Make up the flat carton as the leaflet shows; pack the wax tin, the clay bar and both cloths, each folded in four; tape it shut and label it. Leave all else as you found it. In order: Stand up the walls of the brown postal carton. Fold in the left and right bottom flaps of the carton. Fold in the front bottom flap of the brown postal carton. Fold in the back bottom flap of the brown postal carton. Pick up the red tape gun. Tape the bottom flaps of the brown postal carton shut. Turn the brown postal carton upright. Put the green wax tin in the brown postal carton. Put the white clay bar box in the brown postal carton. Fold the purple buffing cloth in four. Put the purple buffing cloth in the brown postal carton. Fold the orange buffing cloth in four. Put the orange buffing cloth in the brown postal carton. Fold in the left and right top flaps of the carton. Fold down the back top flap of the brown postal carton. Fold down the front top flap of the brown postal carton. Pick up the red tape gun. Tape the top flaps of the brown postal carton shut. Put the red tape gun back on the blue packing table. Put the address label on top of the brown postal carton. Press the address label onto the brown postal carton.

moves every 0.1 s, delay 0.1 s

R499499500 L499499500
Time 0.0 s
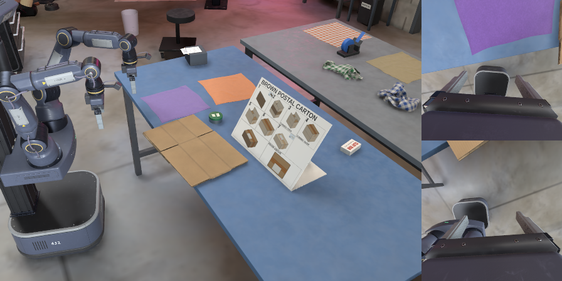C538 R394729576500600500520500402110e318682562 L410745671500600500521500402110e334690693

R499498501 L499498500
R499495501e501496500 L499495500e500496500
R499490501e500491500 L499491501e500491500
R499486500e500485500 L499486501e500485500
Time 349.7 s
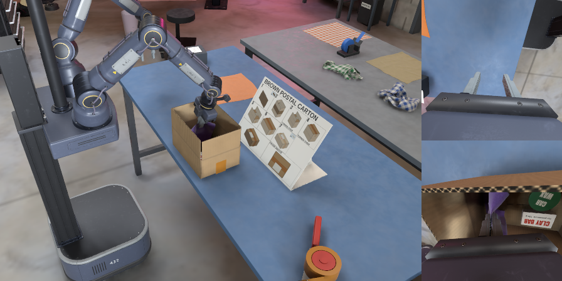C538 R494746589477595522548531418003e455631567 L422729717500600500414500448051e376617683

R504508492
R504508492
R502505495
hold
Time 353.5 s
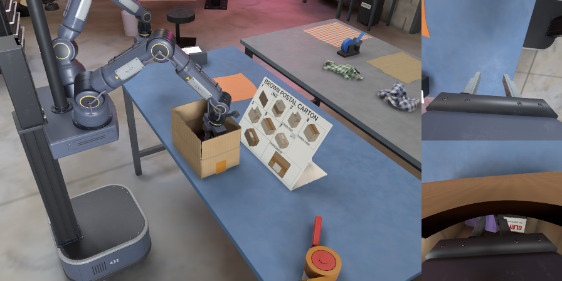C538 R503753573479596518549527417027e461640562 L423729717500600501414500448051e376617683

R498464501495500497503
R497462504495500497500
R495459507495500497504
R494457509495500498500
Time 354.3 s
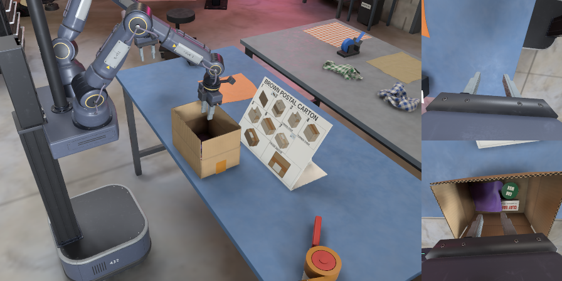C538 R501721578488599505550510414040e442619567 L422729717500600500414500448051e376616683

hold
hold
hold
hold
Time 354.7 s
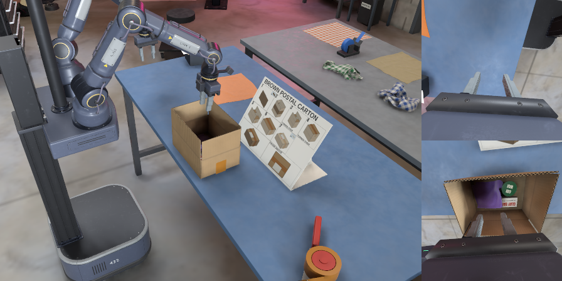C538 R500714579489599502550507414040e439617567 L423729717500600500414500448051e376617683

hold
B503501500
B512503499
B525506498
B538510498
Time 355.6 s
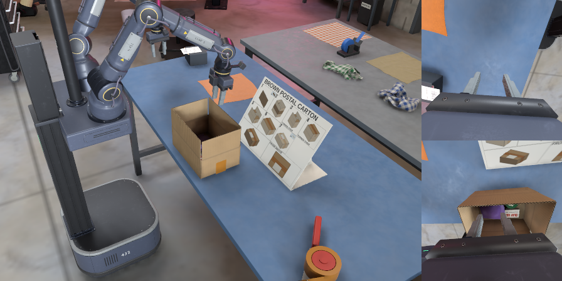C538 R515714593489599502549508413040e454617581 L439729732500600501414501449051e393617698

B562515496
B556515496
B549513497
B538510497
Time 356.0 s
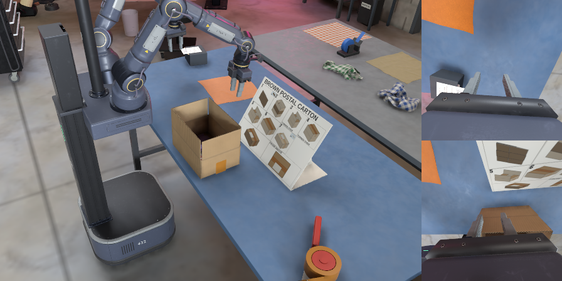C538 R534714609489599502548507413040e472617598 L459729749500600500413500450051e412616715

B526506498
L498498498500500500500
hold
hold
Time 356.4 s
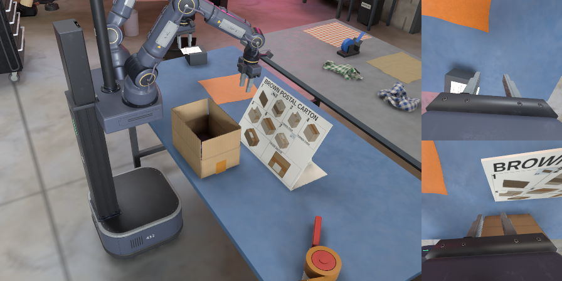C538 R542714617489599502548507413040e480617605 L469729757500600500413500451051e421616723

hold
hold
hold
hold
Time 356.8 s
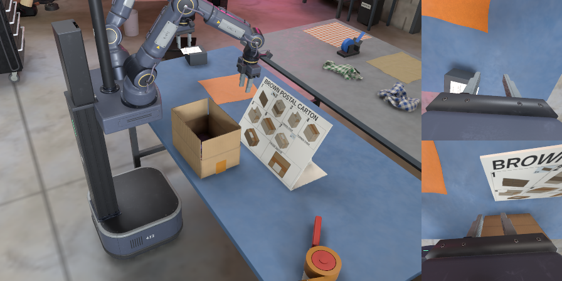C538 R542714616489599502548507413040e481617605 L468729756500600500413500451051e421617723

hold
R498501510500507499500 L506500498
R497504520499514499500 L513502497500501500500
R496505525498517498500 L517503496
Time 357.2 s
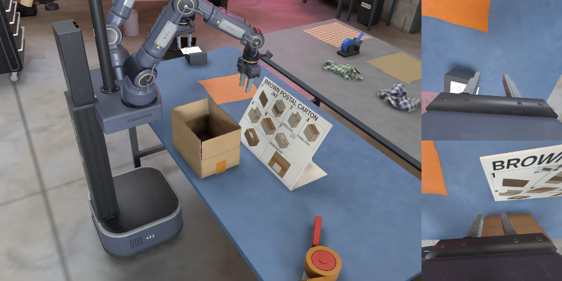C538 R542715617489599503545507411040e480617606 L469729756500600500413500451051e422617723

R496504525498517498503 L516502496500501500500
R495504525499517498500 L516501495
R495504525499517498500 L516502495500501500500
R496504525499517498500 L517502495500502500500
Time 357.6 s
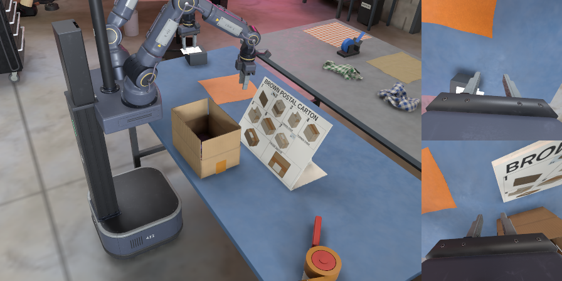C538 R540717628492600503522504403040e480617612 L476730754500600500412500452051e427619722

R496504524499517498500 L516502496
R496504525499517498500 L516502496500501499500
R496504525499517498500 L516502496500501499500
R496505525499517498500 L516502496
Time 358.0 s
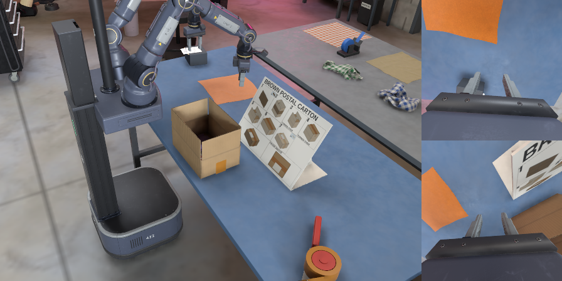C538 R539719638496600502497502400043e478617619 L483731752500600500411500454051e431622722

R496506525499517498503 L516503495500501500500
R497507526499518498500 L517504495
R498509527499518499500 L518505494500501500500
R499513528500517499500 L519507494500502500500
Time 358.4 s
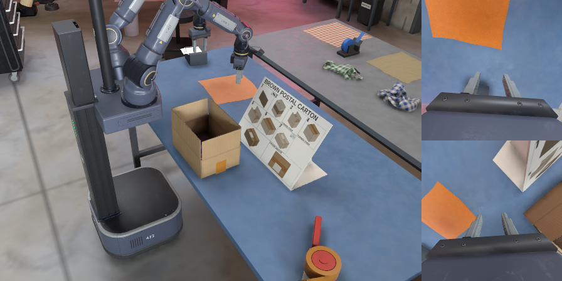C538 R538722649499600501472501404046e477618628 L490733751500600500411500455051e436626721

R499516530500518499500 L520510493
R500519531500518499500 L521512493
R501521532500518500500 L521513492500501499500
R502522533500518500500 L522514491
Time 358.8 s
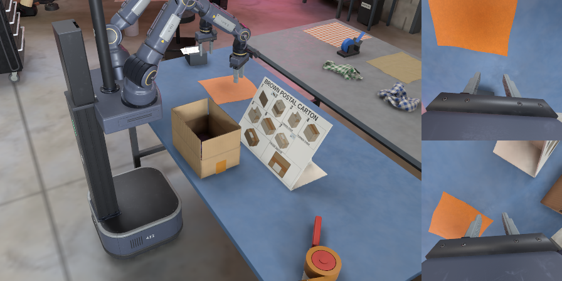C538 R538728661500600500449500414046e478624639 L499737748499600500410499456051e443631720

R502523534500518500503 L522514492500502500500
R501523533501518500500 L522514492
R501523533501518500500 L522514492
R502522532500517500500 L521514491500501499500e517522494
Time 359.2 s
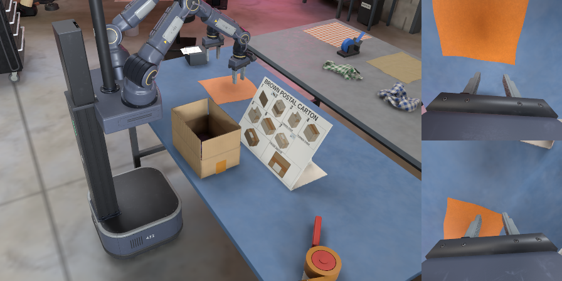C538 R539738676500600500428500431049e480634651 L509743745499600500409499458051e450639719

R502523531500517500500 L520515492
R501524528500516499500 L519517493500501499500
R501525523501513499500 L516518494500501500500
R501526518501509499500 L512521495
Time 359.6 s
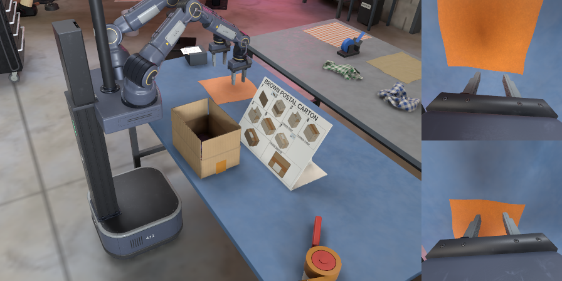C538 R540748688500600500413499450049e481646661 L518750742500600500409500459051e456648717

R501527512501507500500 L508524496
R500528507500504500500 L504526498
R499527503500502500500 L501526499
R499517501 L500516500
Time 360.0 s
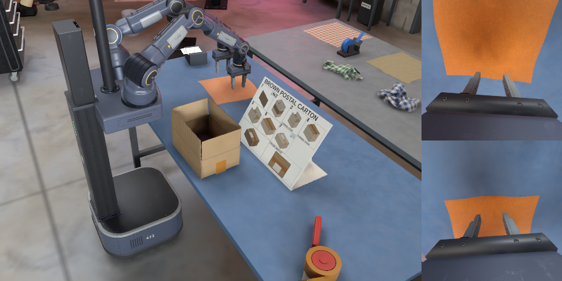C538 R541759694500600500408500460049e483656665 L522760740499600500408499460051e460658717

L499506500
L499499499
hold
R499499499
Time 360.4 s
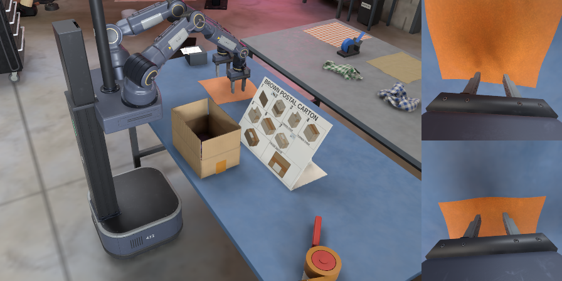C538 R541764695500600500408500460049e484659666 L522764740500600500408500460051e461661718

hold
R499502499 L500502500
R499508498 L500507500501501499500
R499512498 L501511500
R499513497500501500500 L501512500
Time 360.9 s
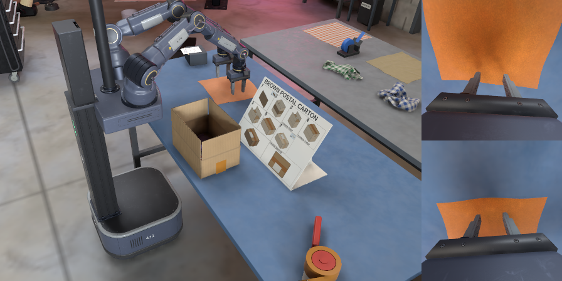C538 R541766694500600500408500460049e484660666 L522766741500600500408500461051e461662718

R499511498 L501510500
R499507499 L500507500
R500504500 L500504500
R500503499 L499503500
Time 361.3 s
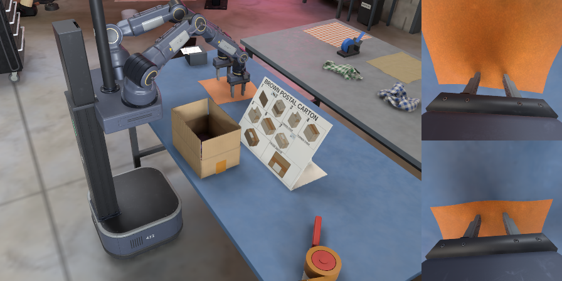C538 R541770694500600500408500461049e485663666 L523770741500600501408501461051e462665718

R499504499 L499503499
R499504499 L499504499
R499503500e498506503 L499503499
L499502500500500500497
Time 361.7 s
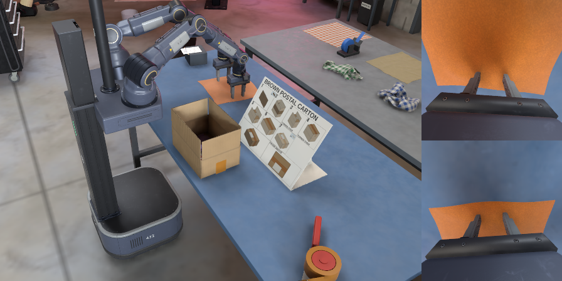C538 R541772694500600500408500461049e486664666 L523772741500600501408501461051e463666718

L499502500500500500496
L499502499500500500509
hold
hold
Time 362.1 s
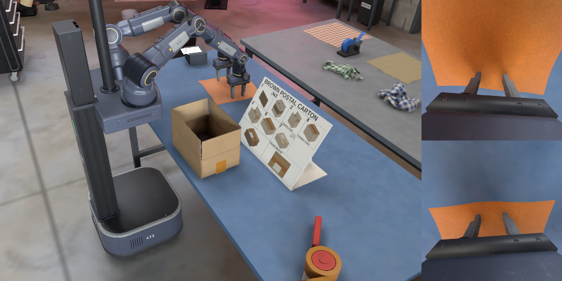C538 R541772694500600500408500461049e485665667 L523772741500600500408500461047e463667718

hold
hold
hold
R499502499500500500497 L499502500500500500496
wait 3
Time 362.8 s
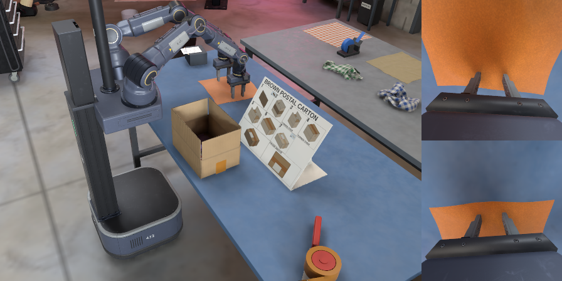C538 R541772694500600500408500461046e485665667 L523772741500600500408500461046e463667718

hold
hold
R499502499500500500496 L498502499500500500497
L498502499500500500497
hold
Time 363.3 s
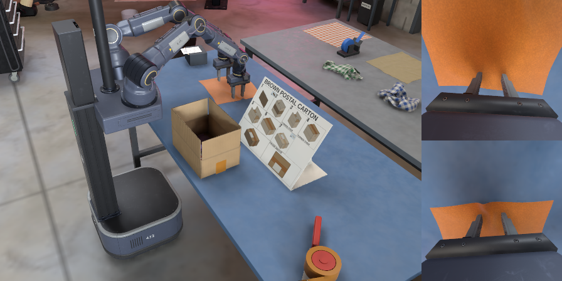C538 R541772694500600500408500461042e485665667 L523772741500600500408500461043e463667718

hold
R499502499500500500497 L498502500500500500496
hold
hold
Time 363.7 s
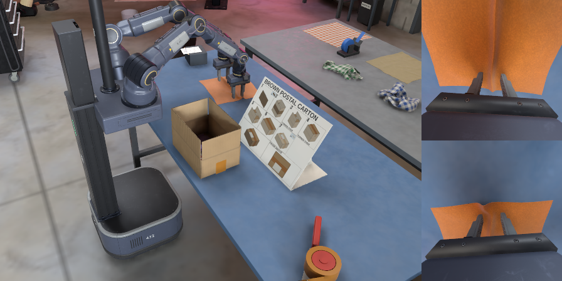C538 R541772694500600500408500461039e485665667 L523772741500600500408500461039e463667718

hold
R498502499500500500496 L498502500500500500496
hold
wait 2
R499503499500500500496 L498502500500500500497
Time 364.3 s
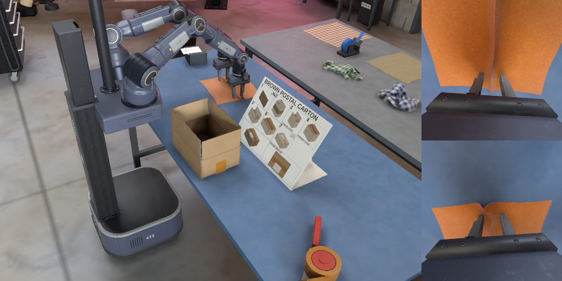C538 R541772694500600500408500461036e485664667 L523772741500600500408500461035e463667718

hold
hold
hold
R499503499500500500497 L499502500500500500496
hold
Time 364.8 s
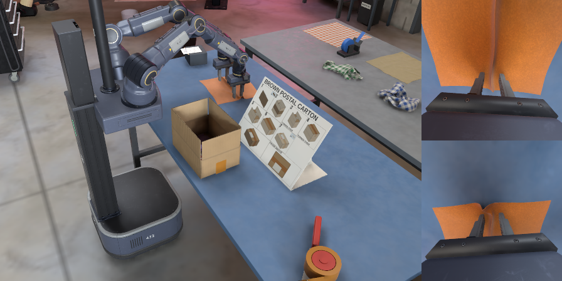C538 R541772694500600500408500461029e485665667 L523772741501600500408500461029e463667719

hold
L498502499
R498503499500500500496 L498502499501500500497
L498502500501500500497
L499502500500500500500
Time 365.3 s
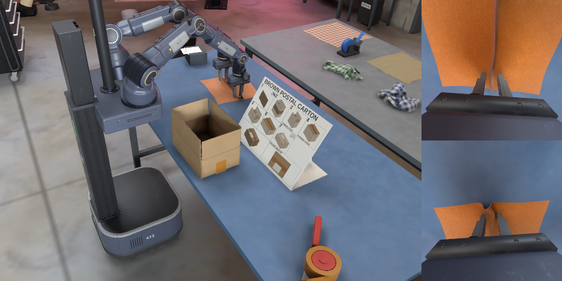C538 R541772694500600500408500461025e485665667 L523772741501600501408501461026e463667718

hold
hold
hold
R499503499500500500497 L499502500500500500496
hold
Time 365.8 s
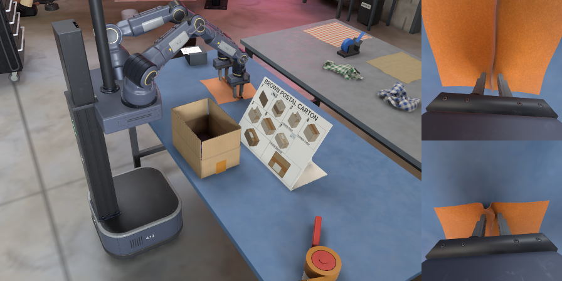C538 R541772694500600500408500461025e485665667 L523772741500600500408501461026e463667719

hold
hold
hold
hold
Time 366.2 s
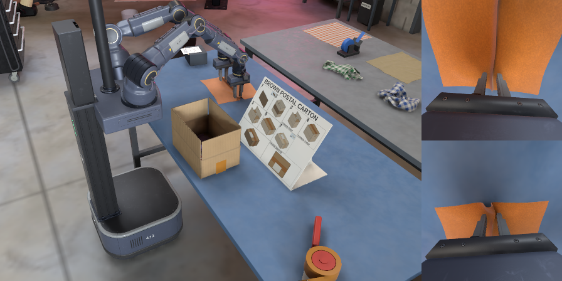C538 R541772694500600500408500461022e485665667 L523772741500600500408500461022e463667719

R499503499500500500496 L498502499500500500496
hold
hold
hold
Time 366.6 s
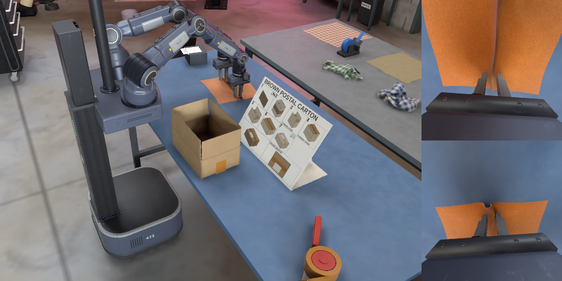C538 R541772694500600500408500461018e485665667 L523772741501600500408501461022e463667719

hold
hold
hold
hold
R498503499500500500496 L499502500500500500496
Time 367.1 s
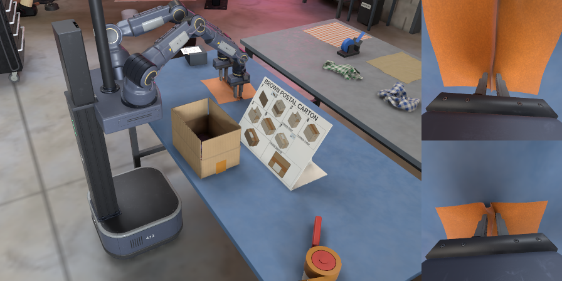C538 R541772694500600500408500461018e485665667 L523772741501600500408501461018e463667719

hold
hold
hold
hold
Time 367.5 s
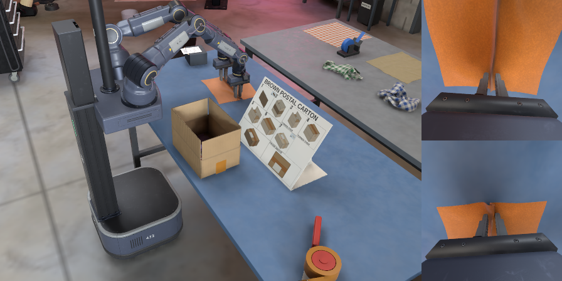C538 R541772694500600500408500461015e485665667 L523772741501600500408501461015e463667719

hold
R499503499500500500495 L498502500500500500496
hold
R499503499500500500497 L499502500500500500496
L499502500501500500505
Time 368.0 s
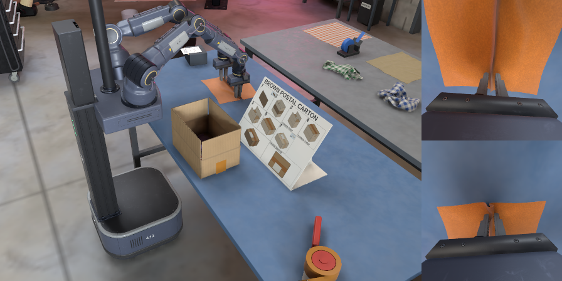C538 R541772694500600500408500461007e485665667 L523772741501600500408501461012e463667719

R498503498500500500497 L498502499501500500505
L498502499500500500505
L498502500500500500505
hold
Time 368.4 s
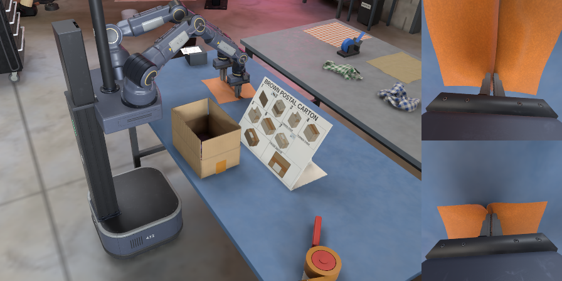C538 R541772694501600500408501461002e485664668 L523772741501600500408501461003e463666718

R499503498500500501497 L498502500500500500505
hold
hold
R498503498500500500505
hold
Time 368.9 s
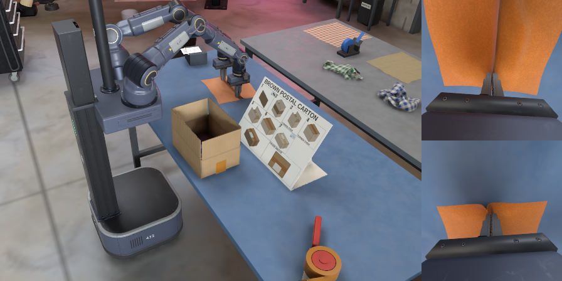C538 R541772694500600500408500461002e485664667 L523772741501600500408501461002e463666719

hold
hold
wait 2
R499497498 L498497499
R499492498 L498491499
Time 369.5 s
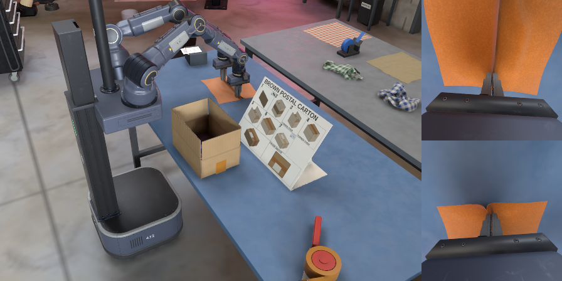C538 R541772694500600500408501461002e485664667 L523772741501600500408501461002e463666719

R499487499 L499486499
R499484499 L499484499
R499481499 L499481499
R499478499 L499478499
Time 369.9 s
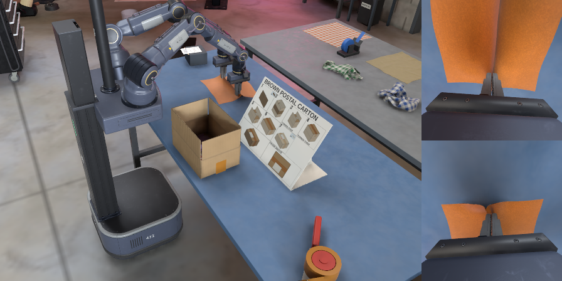C538 R541767694500600500408500461002e484661667 L523767741501600500408501461002e462663718

R499477499 L499476500
R499476499 L499477500500500501500e498491496
R499476499 L499476499
R499476499 L500476499
